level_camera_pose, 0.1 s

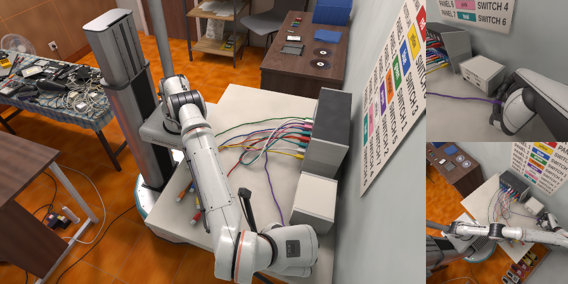R 159 684 290, 3 88 47, 100 1 -7, 0, tips 24 51 154, 26 82 156, 10 62 95, -14 58 84, -30 58 76. Base. Camera 698, -4 73 68, 100 5 0
R540671322503588547600501493000t500500500i500500500m500500500r500500500l500500500 B500500500

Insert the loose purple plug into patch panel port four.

R534670322510589546598500479000t501507497i501493497m500500496r499501496l500501497
